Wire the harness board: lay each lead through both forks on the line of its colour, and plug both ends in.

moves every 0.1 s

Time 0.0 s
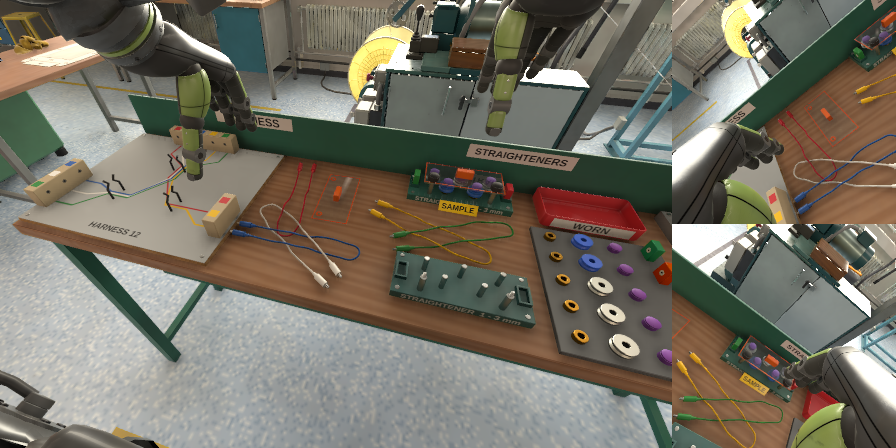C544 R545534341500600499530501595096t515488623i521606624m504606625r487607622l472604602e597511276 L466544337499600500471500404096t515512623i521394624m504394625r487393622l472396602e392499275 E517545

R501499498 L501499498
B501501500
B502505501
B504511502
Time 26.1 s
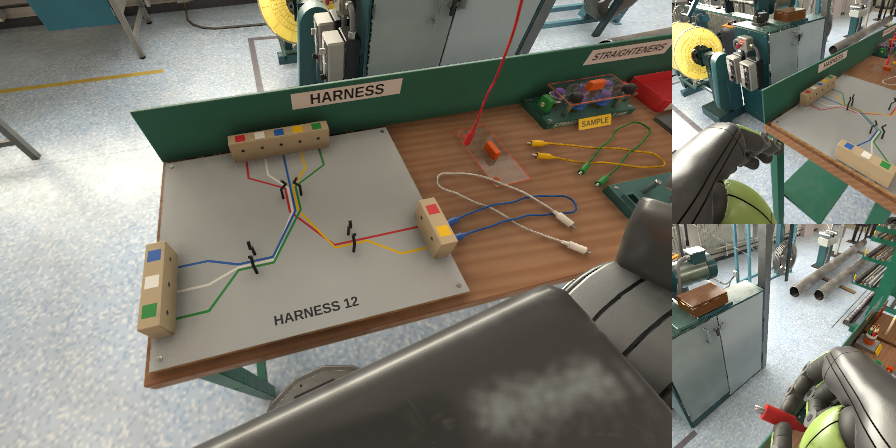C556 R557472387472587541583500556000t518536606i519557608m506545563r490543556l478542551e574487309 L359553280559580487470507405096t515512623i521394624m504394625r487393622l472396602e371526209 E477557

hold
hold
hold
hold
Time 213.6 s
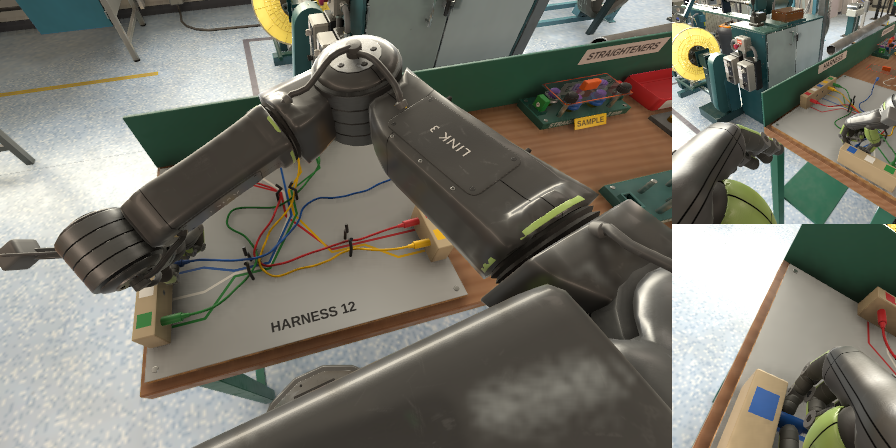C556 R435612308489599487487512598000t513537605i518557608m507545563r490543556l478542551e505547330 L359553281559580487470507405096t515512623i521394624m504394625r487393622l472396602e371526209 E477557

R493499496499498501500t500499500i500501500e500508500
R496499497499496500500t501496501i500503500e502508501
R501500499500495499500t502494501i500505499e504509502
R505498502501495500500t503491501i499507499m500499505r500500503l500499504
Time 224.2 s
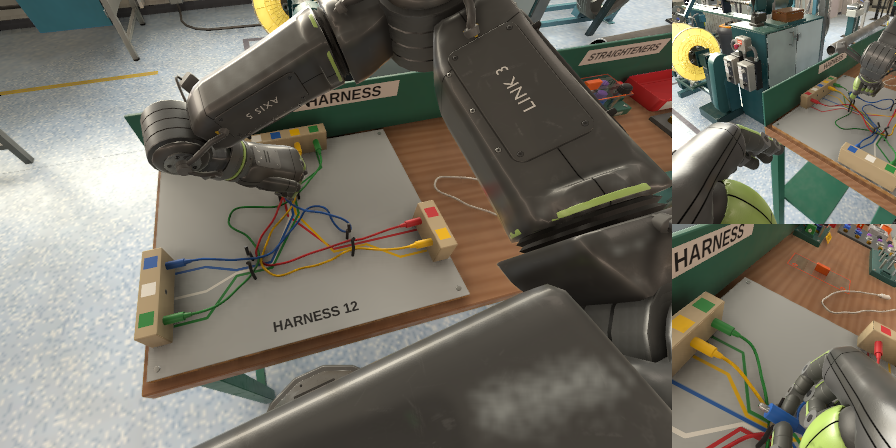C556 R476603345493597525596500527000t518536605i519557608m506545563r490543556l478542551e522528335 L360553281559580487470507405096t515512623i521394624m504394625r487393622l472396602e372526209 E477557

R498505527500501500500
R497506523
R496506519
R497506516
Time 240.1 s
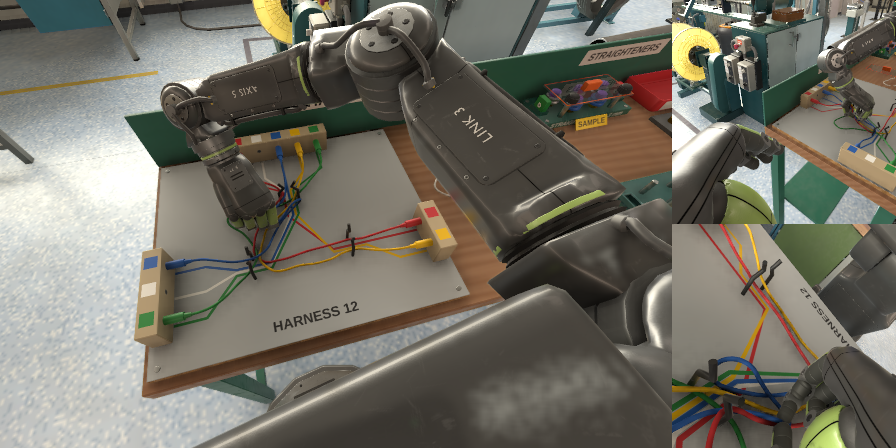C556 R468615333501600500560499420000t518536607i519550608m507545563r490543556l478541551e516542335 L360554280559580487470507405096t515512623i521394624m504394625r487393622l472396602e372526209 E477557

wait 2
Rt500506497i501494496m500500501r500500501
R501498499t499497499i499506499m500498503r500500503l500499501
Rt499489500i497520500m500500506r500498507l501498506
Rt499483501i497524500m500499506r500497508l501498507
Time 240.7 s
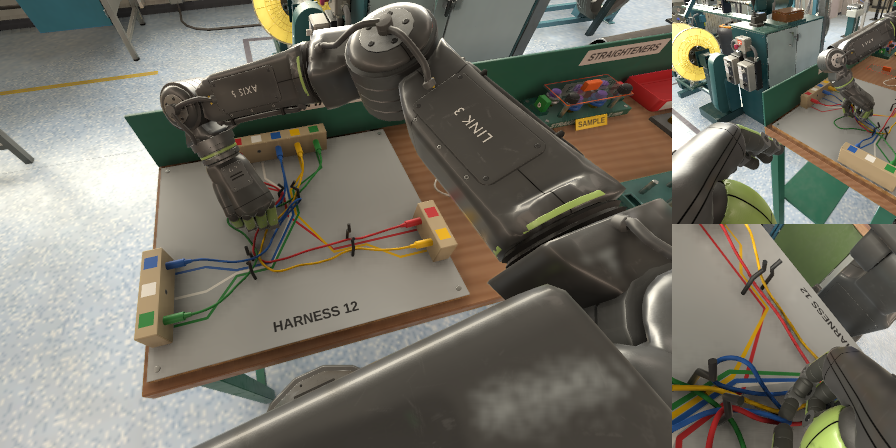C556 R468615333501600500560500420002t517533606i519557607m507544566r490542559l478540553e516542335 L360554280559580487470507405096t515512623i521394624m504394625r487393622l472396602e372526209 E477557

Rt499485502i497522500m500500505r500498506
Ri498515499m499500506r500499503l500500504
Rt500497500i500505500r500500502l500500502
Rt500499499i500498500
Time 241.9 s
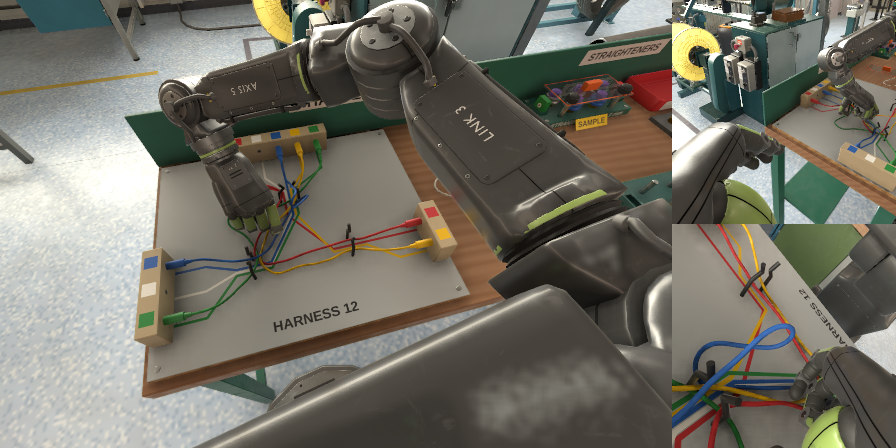C556 R468614333501600500560500420026t516518607i516576607m506544574r490540566l479539560e517541335 L360554280559580487470507405096t515512623i521394624m504394625r487393622l472396602e372526209 E477557

R501497500
R501497499
R501496499
R502495499
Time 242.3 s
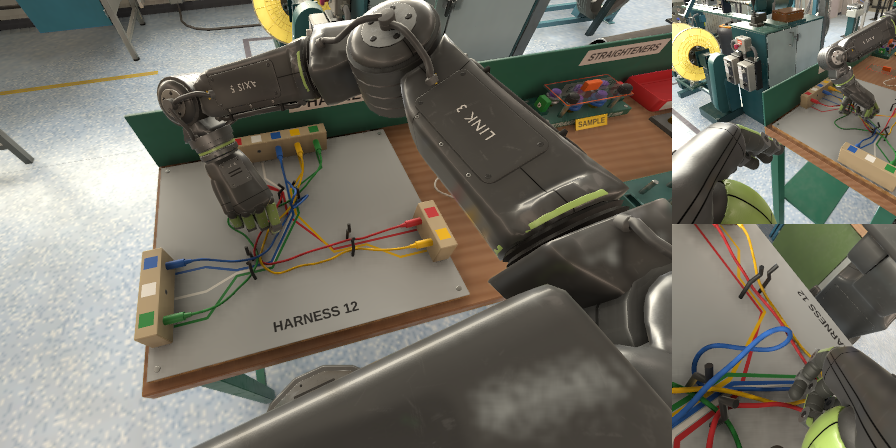C556 R468613333501600500560500420026t516518607i516576607m506544574r490540566l479539560e517541335 L360554280559580487470507405096t515512623i521394624m504394625r487393622l472396602e372526209 E477557

R502491499e498494499
R502486500e499489498
R501482500e500489498
R501481499
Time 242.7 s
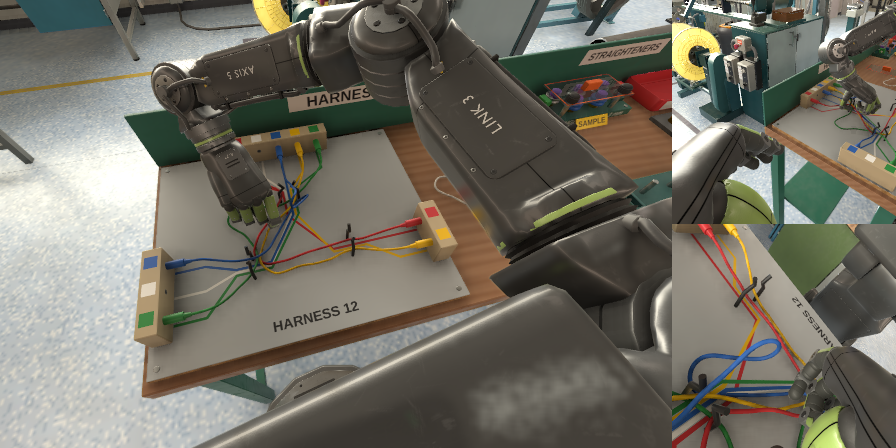C556 R468607333501600500560500420026t516518607i516576607m506544574r490540566l479539560e517537335 L360553280559580487470507405096t515512623i521394624m504394625r487393622l472396602e372526209 E477557

R501483499
R502488499
R502493500
hold
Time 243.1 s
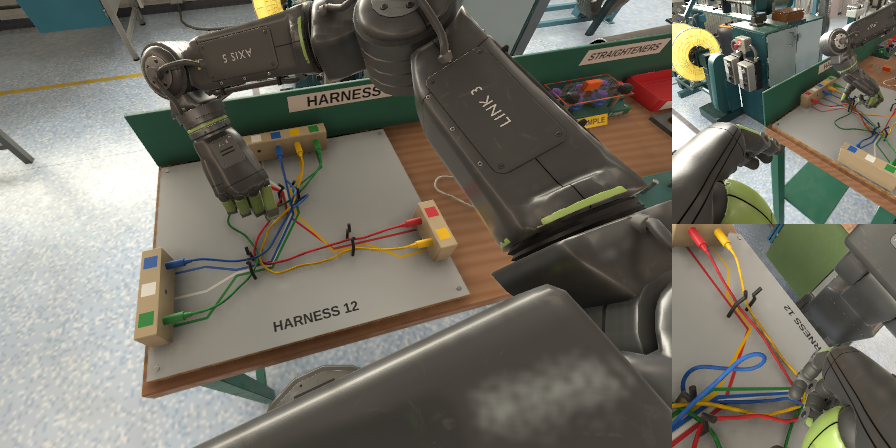C556 R468602333501600500560500420026t516518607i516576607m506544574r490540566l479539560e518534334 L360553280559580488470507405096t515512623i521394624m504394625r487393622l472396602e372526209 E477557

hold
hold
R503496499500497500500t501511500i501489501
R505491499500493500500t501506499i501494499m500500499r500500499l500500499
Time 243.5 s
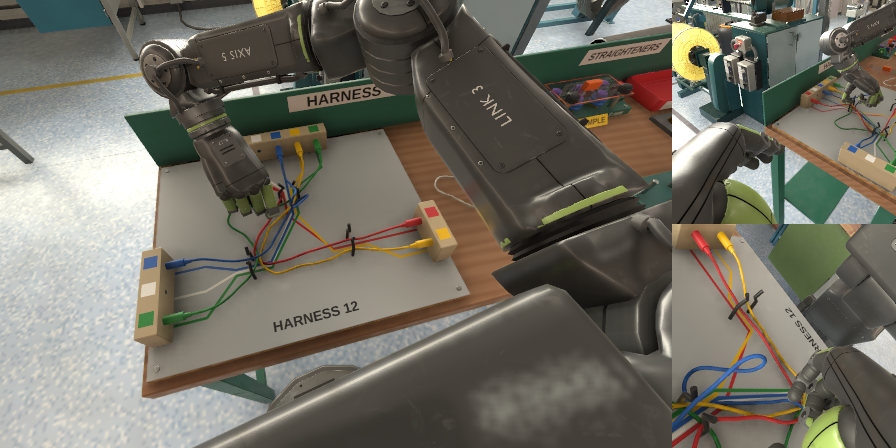C556 R468601333501600500563499422019t517523607i517571608m506544574r490540566l479539560e518534334 L360553280559580487470507405096t515512623i521394624m504394625r487393622l472396602e372526209 E477557

R510487500500486501500t500503500i500497500m500499500r500500501l501500500
R514486500500479501500t500503500i500497499r500500501l501500500
R519487500501471500500t500507498i502488496m500500498r500500498l500500499
R522490501501467500500t501500500i500496501m500501500r500500499l499500500
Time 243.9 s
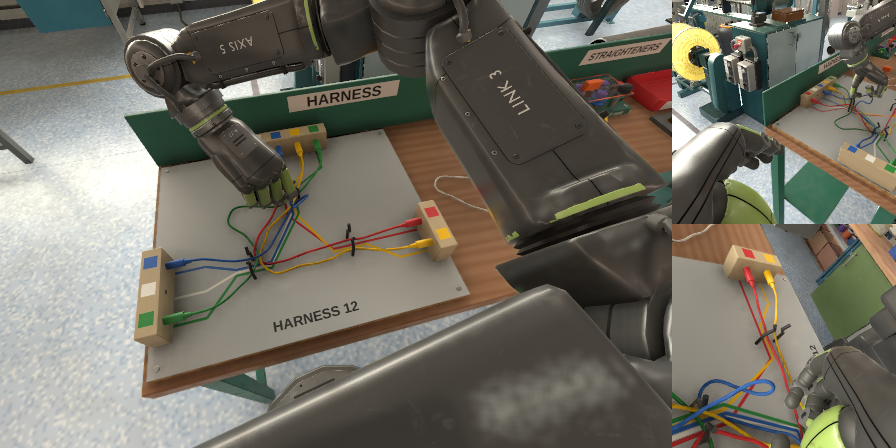C556 R475596334500600501586500449009t517529606i518563605m506543573r490540565l479539559e520529334 L360553280559580487470507405096t515512623i521394624m504394625r487393622l472396602e372526209 E477557

R523495502500467500500t501501500r499500500
R521502501500471500500t501506498i501495499m501500500r500501500l500500499
R516509501500478499500t500502500i500501500m500500501r500500501l501500500
R511513500500485499500
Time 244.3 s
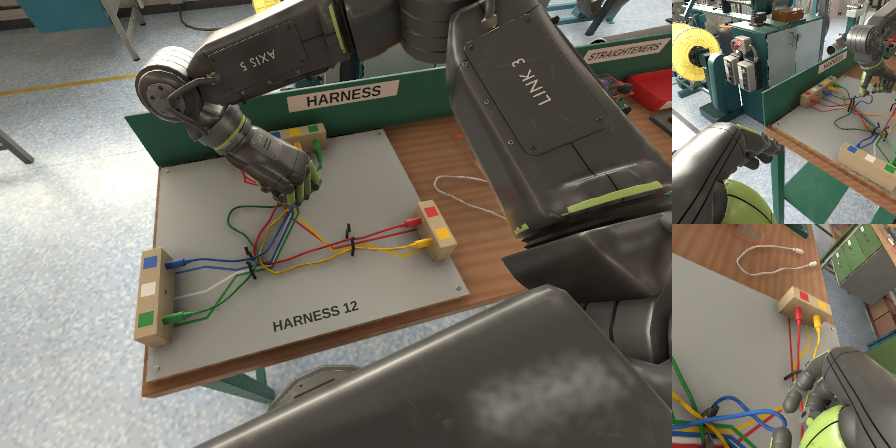C556 R482597334500600500599500484005t518532605i518561606m507544573r490541565l478539559e525526336 L360553281559580487470507405096t515512623i521394624m504394625r487393622l472396602e372526209 E477557

R506515500500493500500
R503515499
R502511499500500500500
R501506499
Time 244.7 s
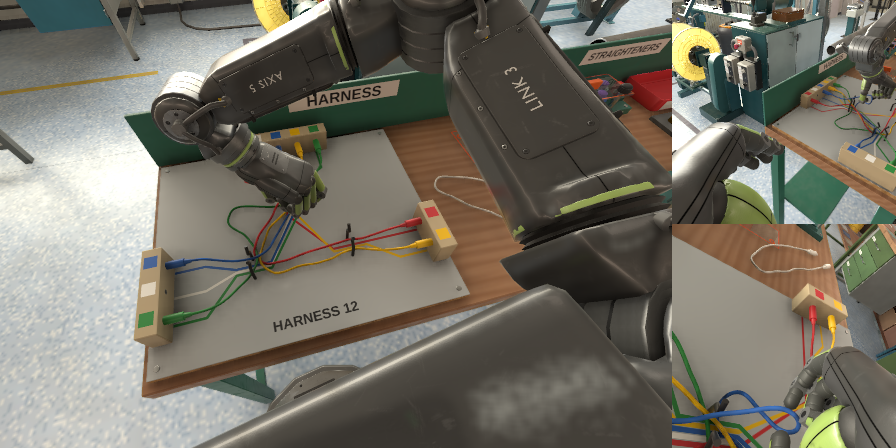C556 R483604334500600500600500491010t517529606i518565607m506544574r490540566l479539559e526529336 L360553281559580487470507405096t515512623i521394624m504394625r487393622l472396602e372526209 E477557

hold
R502500500
hold
hold
R501499499t500504500i500495500
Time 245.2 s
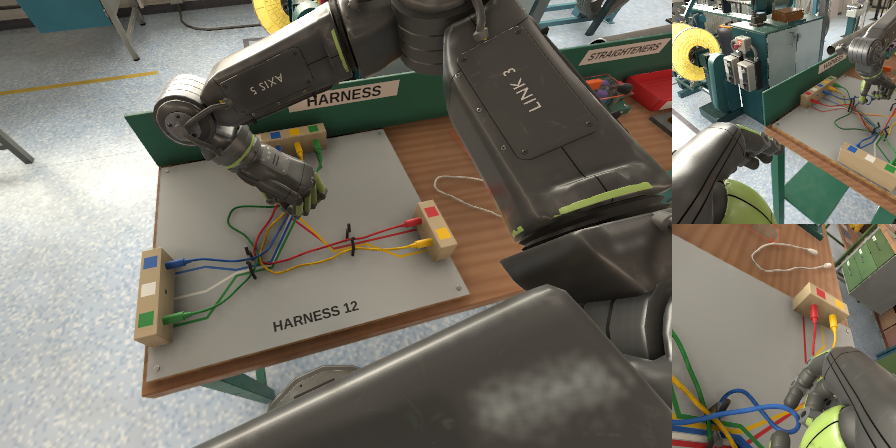C556 R483604334500600500600500490010t517529606i518565607m506544574r490540566l479539559e526529336 L360553281559580487470507405096t515512623i521394624m504394625r487393622l472396602e372526209 E477557

hold
hold
Rt500502500i501495500
Rt500502500i501495500
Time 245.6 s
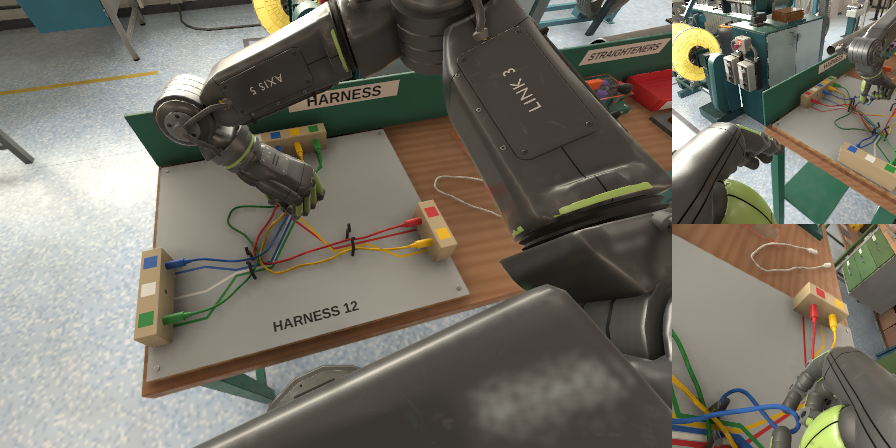C556 R483604334500600500600500490003t517533606i518560608m506544574r490540566l479539559e526529336 L360553281559580487470507405096t515512623i521394624m504394625r487393622l472396602e372526209 E477557

Ri501495500
Rt500502500i500495500
Rt500503500i500495500
Rt500503500i500495500
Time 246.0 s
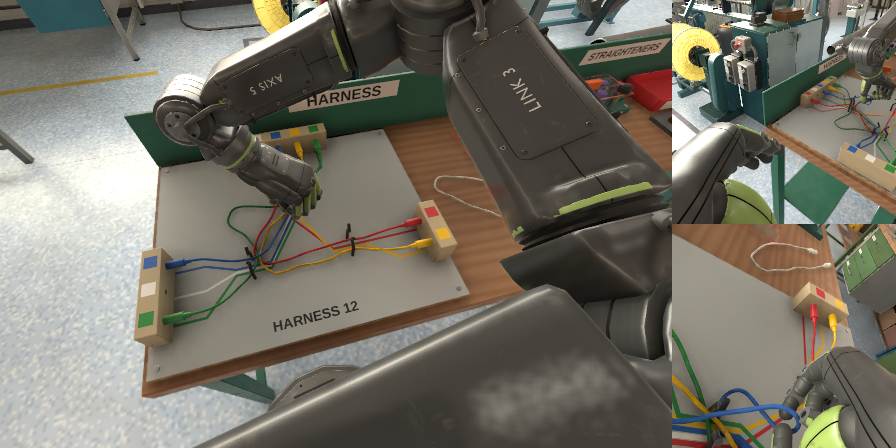C556 R483604334500600500600500490000t517536606i519554608m506544574r490540566l479539559e526529336 L360553281559580487470507405096t515512623i521394624m504394625r487393622l472396602e372526209 E477557

Rt500503500i501495499
Rt500503500i501495498
R501501498t500504500e496497498
R501503497500499500500t500505500i500497499e496498498
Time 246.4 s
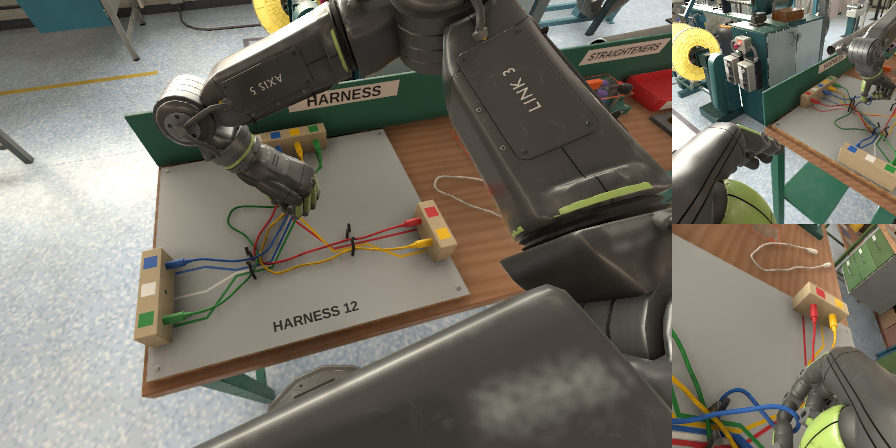C556 R483604334500600500600500490000t517538607i520550608m506544574r490540566l479539559e525529336 L360553281559580487470507405096t515512623i521394624m504394625r487393622l472396602e372526209 E477557

R501506494e495502499
R500509491t500506499e496506500
R498510489501501501500
R497510488501502502500t501506499
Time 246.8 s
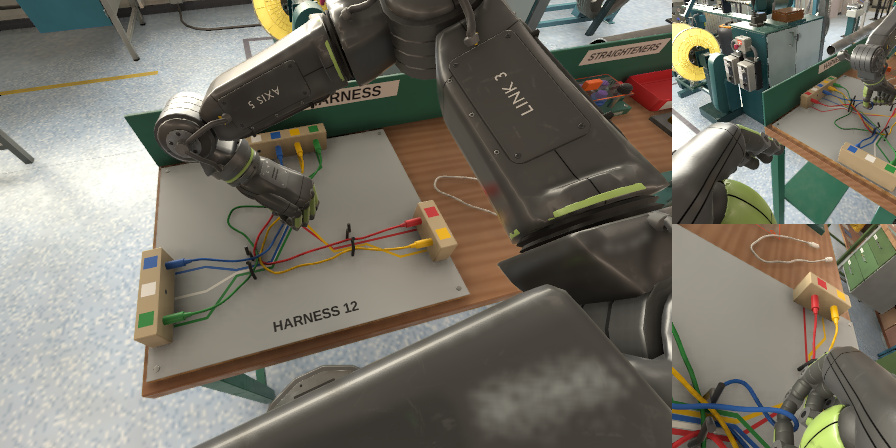C556 R482608331500600500600500491000t517540608i519551609m506544574r490540566l479539559e524531336 L360553281559580487470507405096t515512623i521394624m504394625r487393622l472396602e372526209 E477557

R494508489500506502500t501507498i501498498
R491506490500510502500t501503497i501497497
R489503492500512502500t501504497i501495497m500500497r500500498l500500498
R489500494500512503500t500504497r500500497
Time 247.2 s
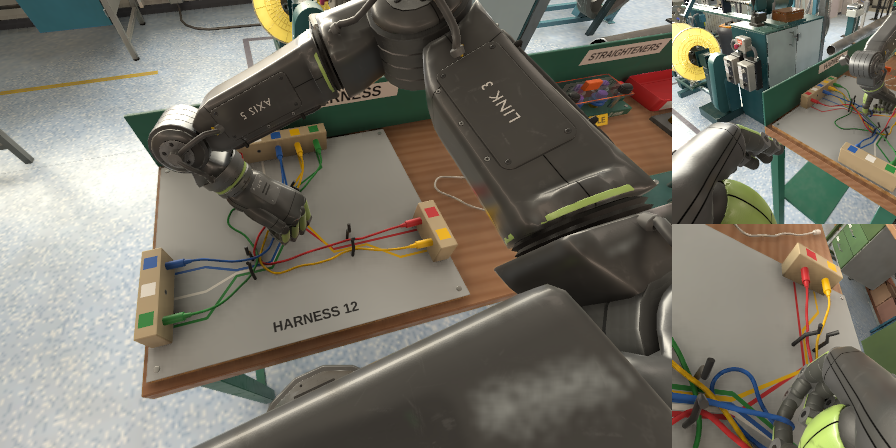C556 R479611327497600501598503480000t518541608i519552609m506544574r490540566l479539559e521533335 L360553280559580487470507405096t515512623i521394624m504394625r487393622l472396602e372526209 E477557

R492499495500510502500m500500497r500500497l500500497
R496499496500507501500m500500497r500500497l500501498
Rm500500497r500501498l500501498
R500498497r500501498
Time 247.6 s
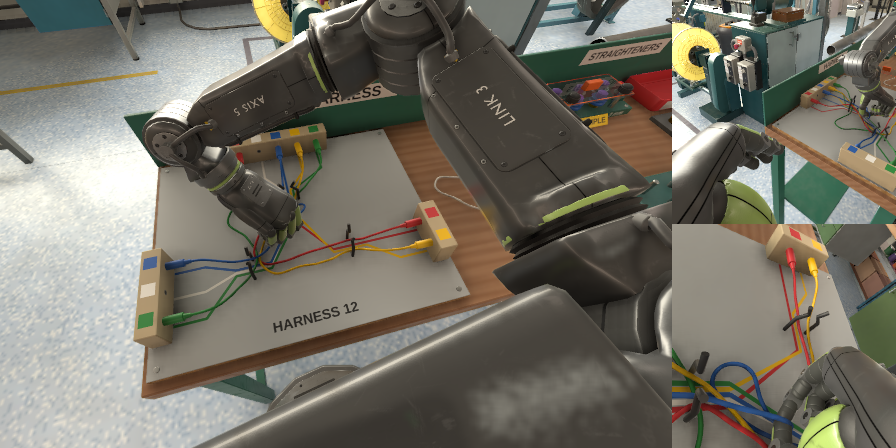C556 R475612326496600502594505467000t519541608i519551609m506544570r490540562l479540556e520534335 L360553280559580487470507405096t515512623i521394624m504394625r487393622l472396602e372526208 E477557

hold
hold
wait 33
R500499497501501501500
R498500497501504501500
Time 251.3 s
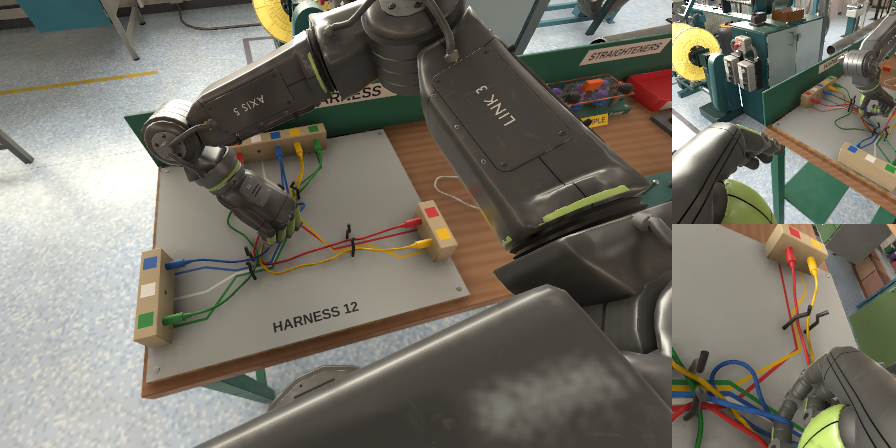C556 R475612326495600502594505466000t519541608i519551609m506544569r490541561l478540555e520534335 L360553280559580487470507405096t515512623i521394624m504394625r487393622l472396602e372526208 E477557

R494501496500507501500
R490502496500510502500
R485502497501514502500
R481502497501517503500
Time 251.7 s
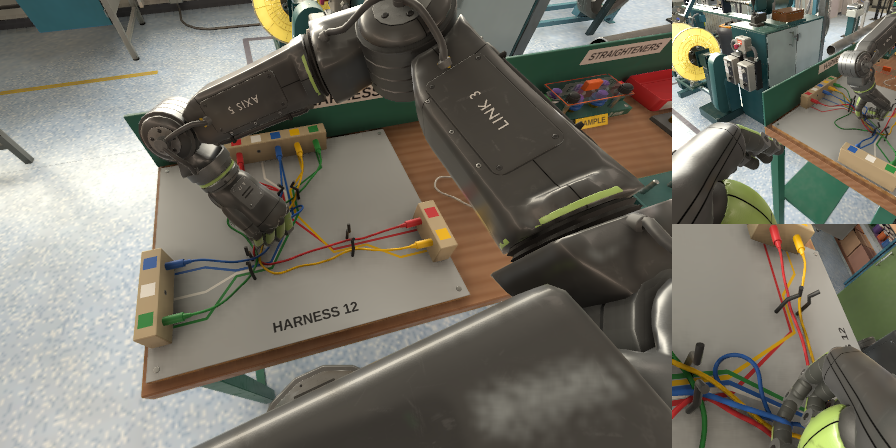C556 R470613327494600504587507452000t519541608i519551609m506544569r490541561l478540555e518537334 L360553280559580487470507405096t515512623i521394624m504394625r487393622l472396602e372526208 E477557

R477501498501518503500
R473500499502519503500
R471500499503518503500
R471500501503516503500e484516493
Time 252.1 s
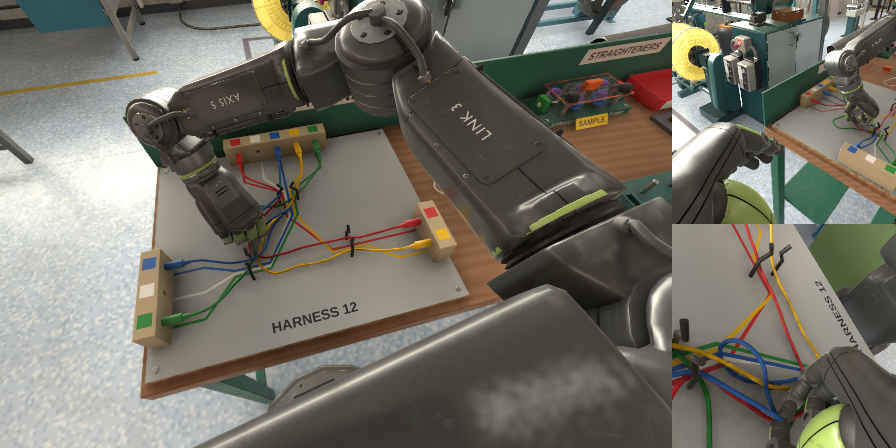C556 R461614328492599508573511432000t521540608i519550608m506544569r490541561l479540555e512540332 L360553280559580487470507405096t515512623i521394624m504394625r487393622l472396602e372526208 E477557

R470500500502514503500e482521492
R473501504503512502500e482519491
R477501506503510502500e483515489 Le500499502
R480502506502508502500e482513487
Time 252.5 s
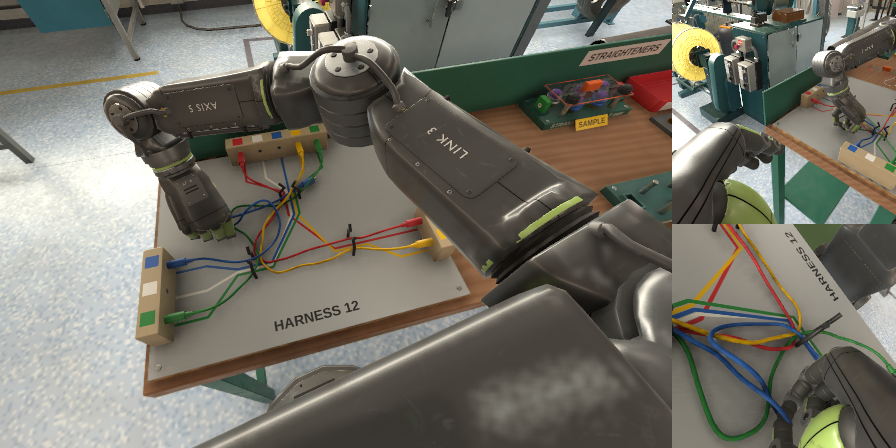C556 R449615330491599513558516420000t518541608i519551608m506544569r490541561l478540555e506548329 L360554280559580488470507405096t515512623i521394624m504394625r487393622l472396602e372526209 E477557

R484501505502505502500e483513488
R487501503502504502500e485512489
R491501500e488509491
R495498500
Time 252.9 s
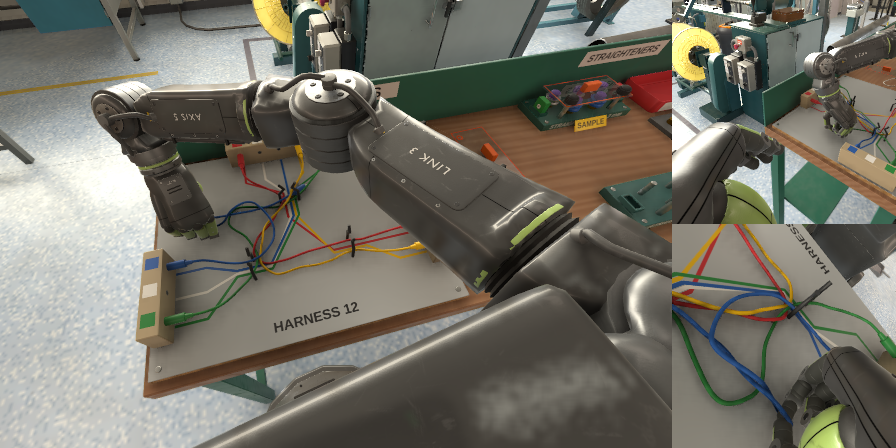C556 R441616332490598516551519416000t518541608i519551608m506544569r490541561l478540555e500553325 L360554281559580488470507405096t515512623i521394624m504394625r487393622l472396602e372526209 E477557

R499500500
hold
hold
hold
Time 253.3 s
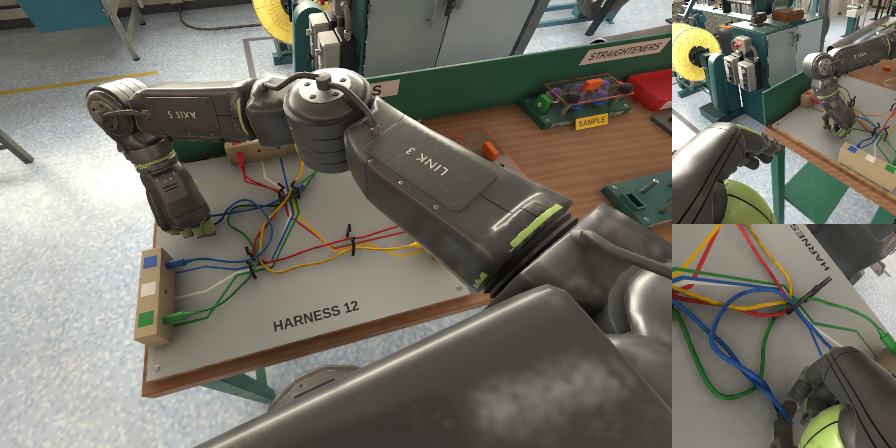C556 R440615333490598517551520416000t518541608i519551608m506544569r490541561l478540555e499552324 L360553281559580487470507405096t515512623i521394624m504394625r487393622l472396602e372526209 E477557

R503496497
R504491495499498499500
R507485493498495499500
R511481490498493498500
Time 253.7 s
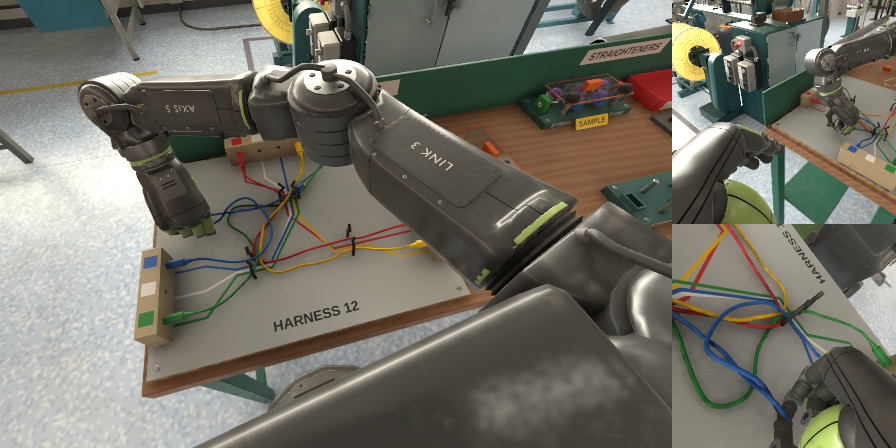C556 R442612331490598515554518418000t518541608i519551608m506544569r490541561l478540555e501551325 L360553281559580487470507405096t515512623i521394624m504394625r487393622l472396602e372526209 E477557

R516478487497490498500
R519477484496487497500
R521478483497486497500
R522482482497485497500
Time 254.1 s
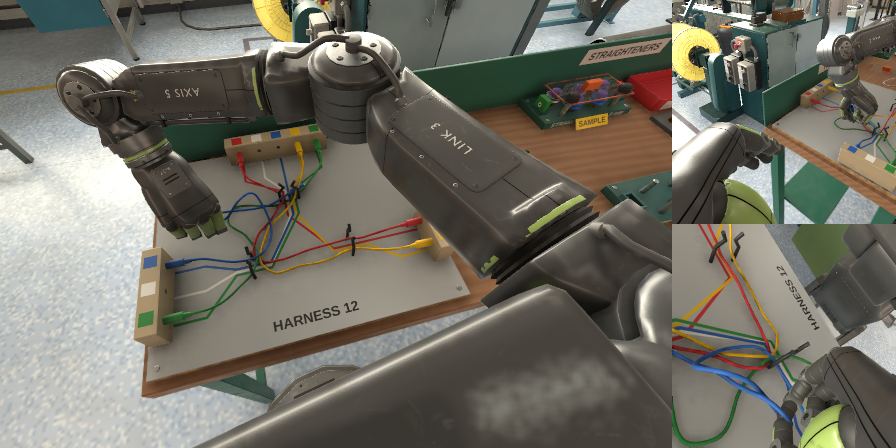C556 R450602323492599508571511430000t518541608i519551608m506544569r490541561l478540555e506546329 L360553281559580487470507405096t515512623i521394624m504394625r487393622l472396602e372526209 E477557

R523485483497484497500
R523488485497484497500
R521490485498486497500
R518491485499488497500
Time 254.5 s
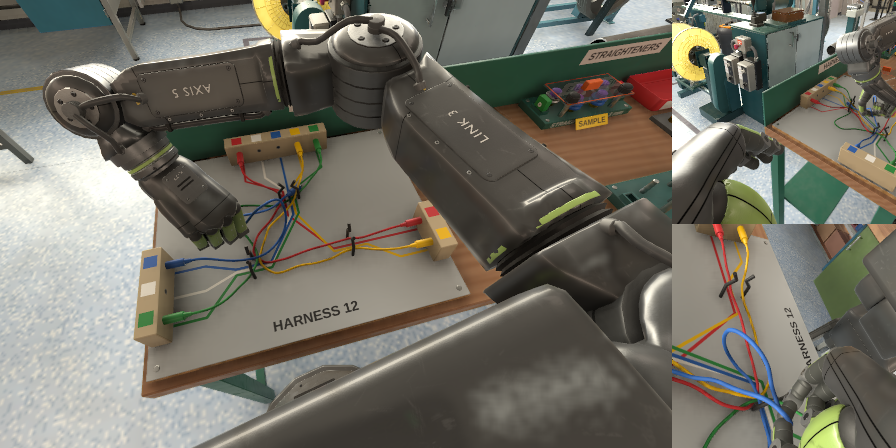C556 R458598317495600503584506446000t518541608i519551608m506544569r490541561l478540555e510543332 L360553281559580487470507405096t515512623i521394624m504394625r487393622l472396602e372526209 E477557

R513491485499491498500
R508490485499493498500
R503489484500496499500
R500489484500498500500
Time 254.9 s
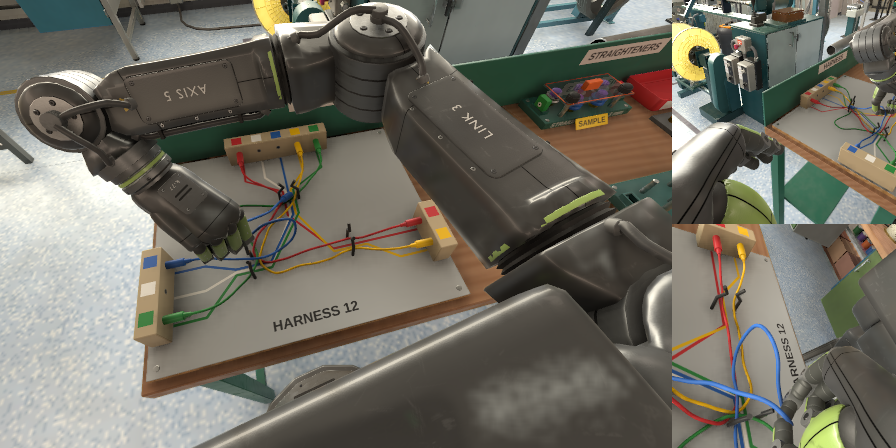C556 R461593310497600502590504456000t518541608i519551608m506544569r490541561l478540555e510540332 L360553281559580487470507405096t515512623i521394624m504394625r487393622l472396602e372526209 E477557

R499490486e495492496
R500491488499499500500e493489495
R500493491e494488495
R501496495500499500500e496491496
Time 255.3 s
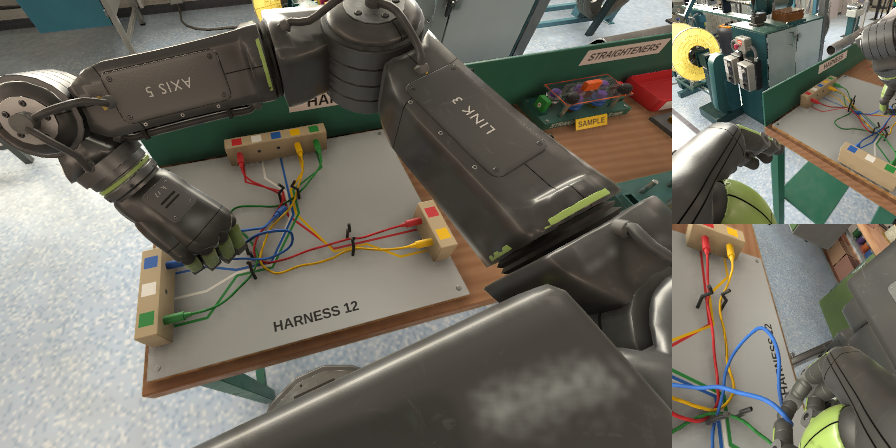C556 R461590305497600502590504457000t518541608i519551608m506544569r490541561l478540555e509536330 L360553281559580487470507405096t515512623i521394624m504394625r487393622l472396602e372526209 E477557

R501498498
hold
hold
hold
R506498500500499500500
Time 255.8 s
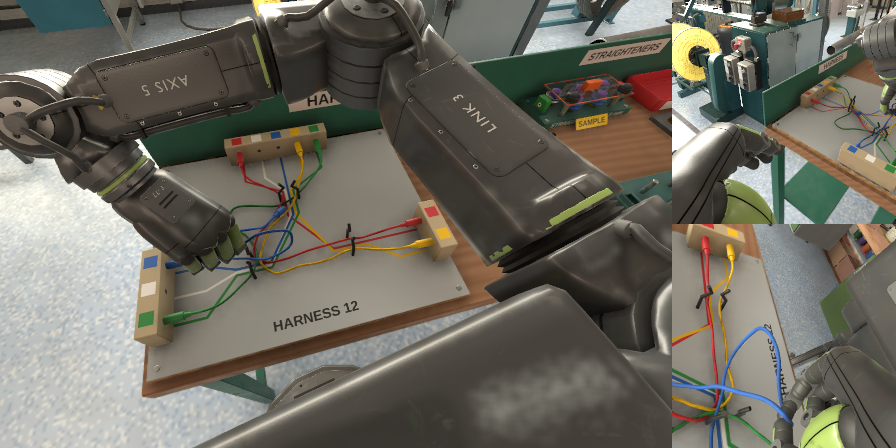C556 R461590305497600502590504457000t518541608i519551608m506544569r490541561l478540555e508535330 L360553281559580487470507405096t515512623i521394624m504394625r487393622l472396602e372526209 E477557

R511497500500497500500
R518495501500495500500
R524494501500492499500e514487505
R531493502500490499500e517477504
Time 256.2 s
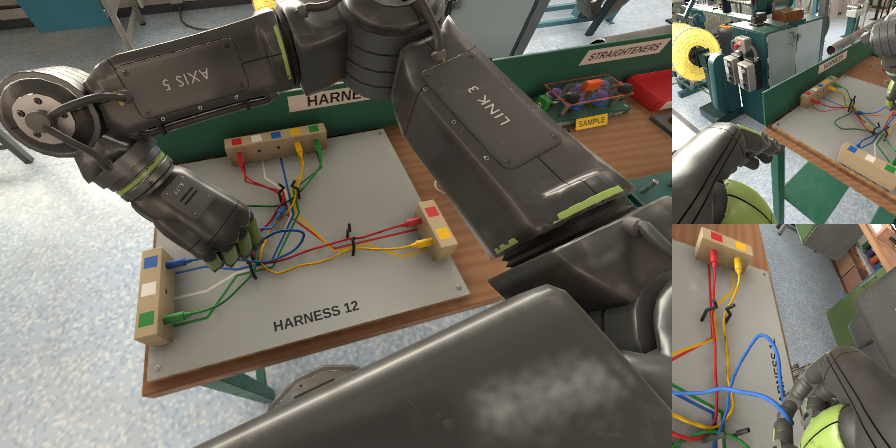C556 R468588305497600501593503465000t518541608i519551609m506544569r490541561l478540555e513532332 L360553281559580487470507405096t515512623i521394624m504394625r487393622l472396602e372526209 E477557

R534492502500488499500e520471502
R536493502499487498500e522469500
R535494503499487498500e521476500
R532496504500486499500e520483501
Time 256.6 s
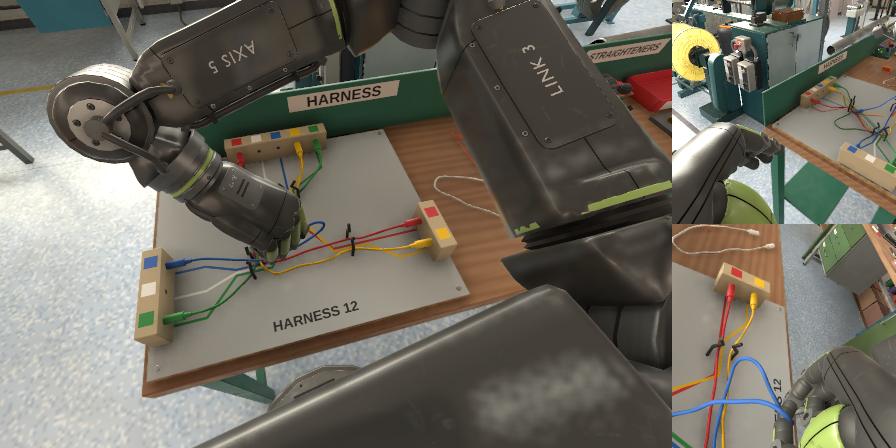C556 R481586306499600500598501480000t517541608i519551609m506544569r490541561l478540555e523520333 L360553281559580487470507405096t515512623i521394624m504394625r487393622l472396602e372526209 E477557

R532498505500484499500e519482499
R531499504500484499500e519485499
R530499504501483499500e519485498
R530500504500482500500e519479494
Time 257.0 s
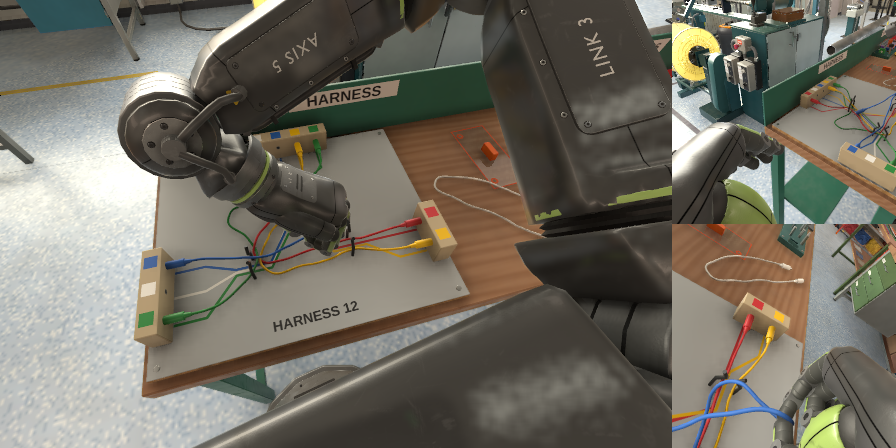C556 R494586308499600500600501504000t517541608i519551609m506544569r490541561l478540555e533513333 L360554281559580487470507405096t515512623i521394624m504394625r487393622l472396602e372526209 E477557

R528500504500483500500e518476491
R525502501500484499500e514485494
R521504497500485499500
R514508492500487500500
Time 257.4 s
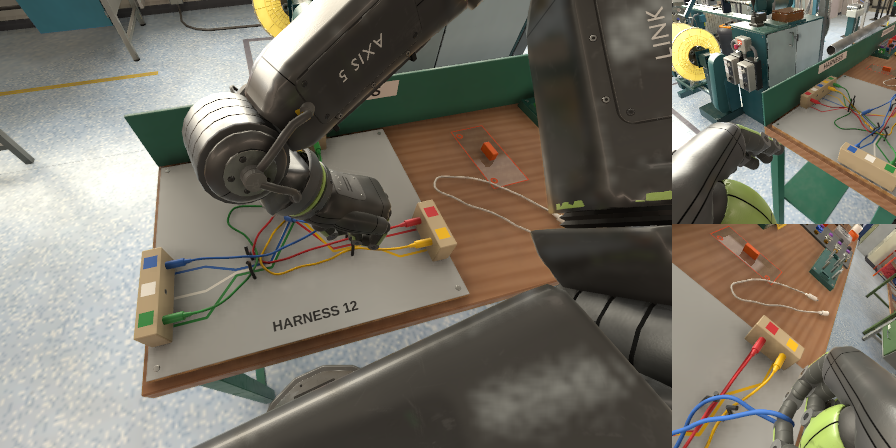C556 R505587309500600499596500530000t517541608i519551609m506544569r490541561l478540555e540506331 L360553281559580488470507405096t515512623i521394624m504394625r487393622l472396602e372526209 E477557

R507511486501489500500
R502513482501491500500
R499514481500492500500
R498515482500495500500e476513502
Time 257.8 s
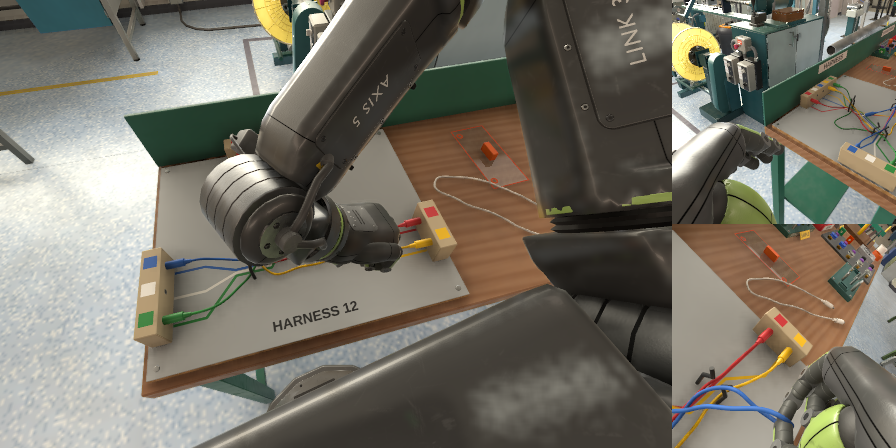C556 R507592303500600500589500545000t517541608i519551609m506544569r490541561l478540555e533508330 L360553281559580487470507405096t515512623i521394624m504394625r487393622l472396602e372526209 E477557

R498516483499498500500
R496516485
R495516487500501500500
R495514488500502500500
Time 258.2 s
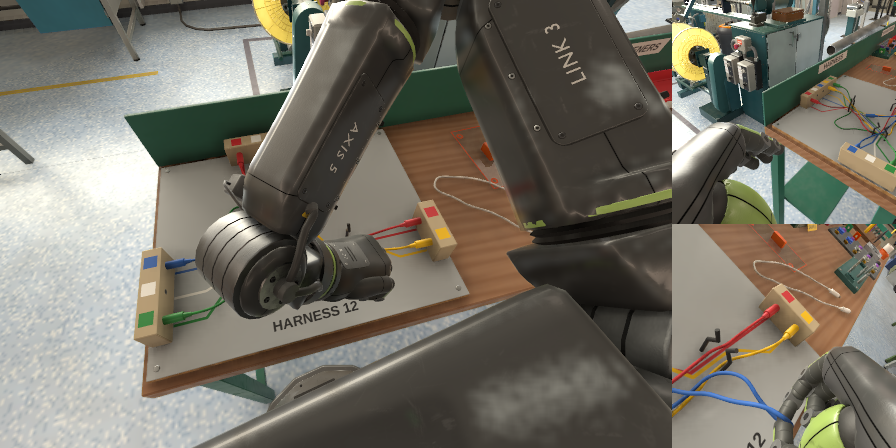C556 R505600296500600500588500547000t518541608i519551609m506544569r490541561l478540555e523515330 L360553281559580487470507405096t515512623i521394624m504394625r487393622l472396602e372526209 E477557

R496512489500502501500
R498508492500502501500
R500505495
hold
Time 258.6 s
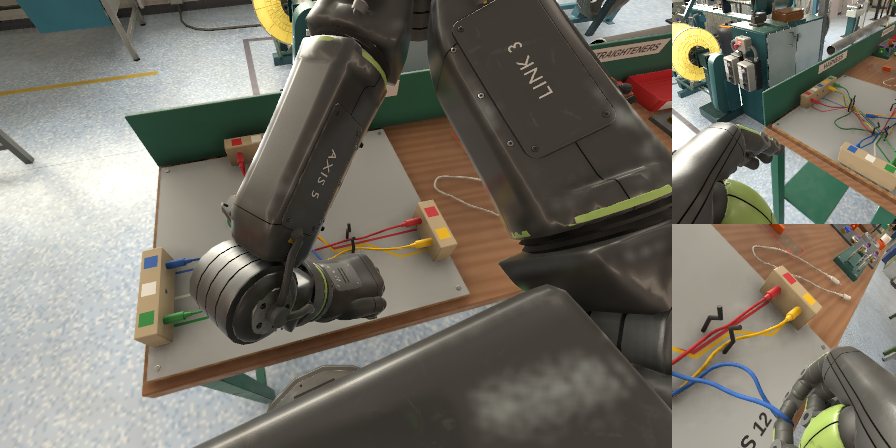C556 R504604293500600500589500545000t518541608i519551609m506544569r490541561l478540555e517518330 L360553281559580487470507405096t515512623i521394624m504394625r487393622l472396602e372526209 E477557

R501500499
hold
hold
R501499500
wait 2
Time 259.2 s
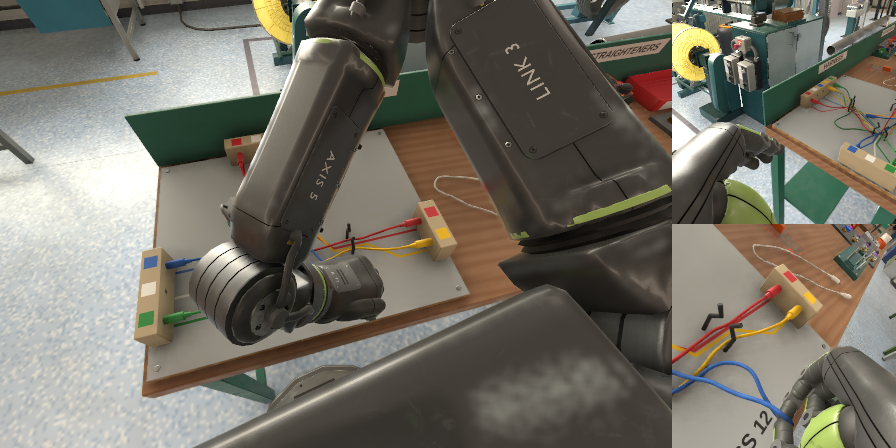C556 R503604292500600500589500545000t518541608i519551609m506544569r490541561l478540555e517518330 L360553281559580487470507405096t515512623i521394624m504394625r487393622l472396602e372526209 E477557

hold
hold
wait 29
R500502499
R499504498500501500500
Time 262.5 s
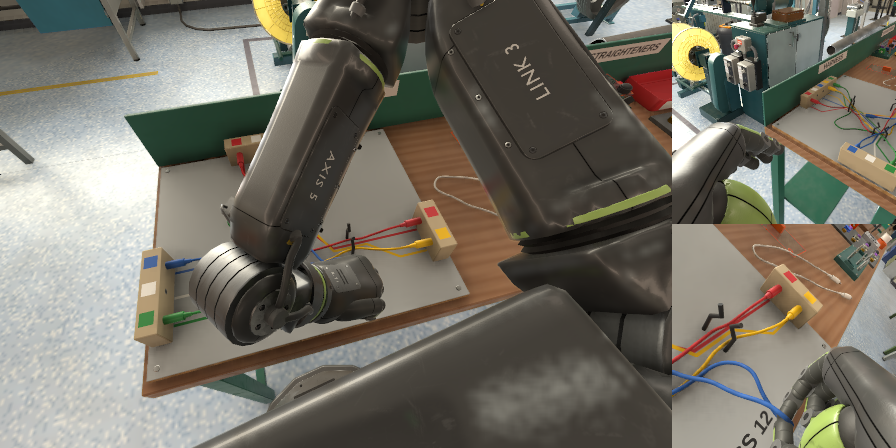C556 R503604292500600500589500545000t518541608i519551609m506544569r490541561l478540555e517518329 L360553281559580487470507405096t515512623i521394624m504394625r487393622l472396602e372526209 E477557

R497508496500503500500
R496512494500504500500e490518502
R495514494500504500500e492528506
R495515495500504500500e493531506
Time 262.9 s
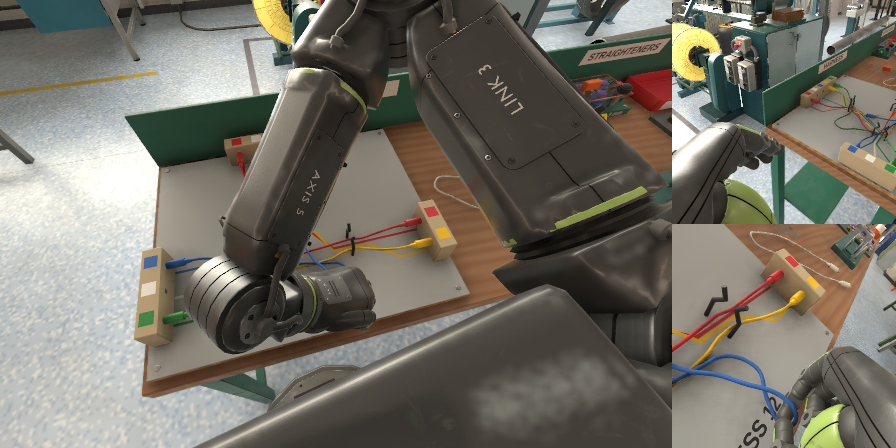C556 R501610291500600500592500540000t517541608i519551609m506544569r490541561l478540555e513526331 L360553281559580487470507405096t515512623i521394624m504394625r487393622l472396602e372526210 E477557

R497514496500504500500e495527505
R498511496500503501500e497521503
R499508497500502501500e499517503
R500504498e500513502
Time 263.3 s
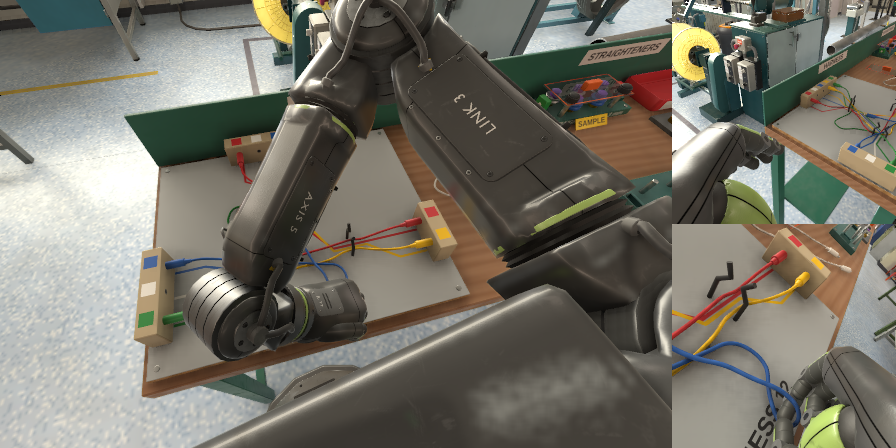C556 R499615289500600500593500536000t517541608i519551609m506544569r490541561l478540555e512536332 L360554281559580487470507405096t515512623i521394624m504394625r487393622l472396602e372526209 E477557

R501501499e500507501
hold
hold
hold
Rt501504498i501497498
